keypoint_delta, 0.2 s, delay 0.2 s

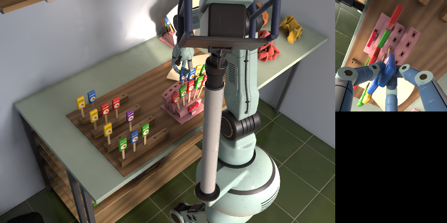R 125 991 1185, 5 100 0, -69 3 73, 6, tips 0 -18 146, 5 5 146, -6 5 144. Base. Camera 1242, 4 73 69, 100 -6 0

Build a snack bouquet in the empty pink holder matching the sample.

R502520506495499500503499492t500516492i486488489m514491490
